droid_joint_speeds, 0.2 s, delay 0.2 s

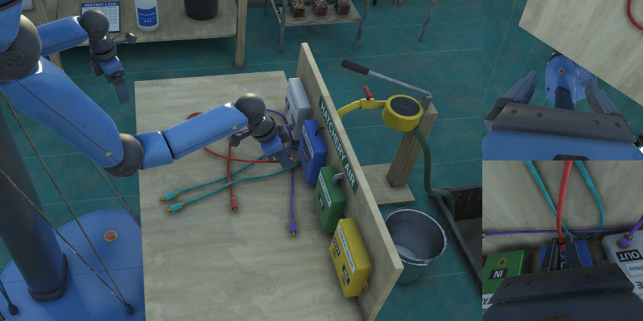R joints -19 18 81 -9 -72 19, 632 -66 860, 48 0 -88, -1 100 0, 14. L joints 11 -46 146 0 -92 -169, 193 238 892, 13 3 -99, 37 -93 2, 94. Torso joints 711. Base. Camera 325 -930 1864, 14 65 -75, 99 -16 5

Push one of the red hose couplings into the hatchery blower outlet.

[0.05, -0.09, 0.04, -0.01, 0.26, -0.06, 1.00, -0.02, -0.01, 0.01, 0.00, 0.01, 0.02, 0.00, 0.000, 0.000, 0.000, 0.00]
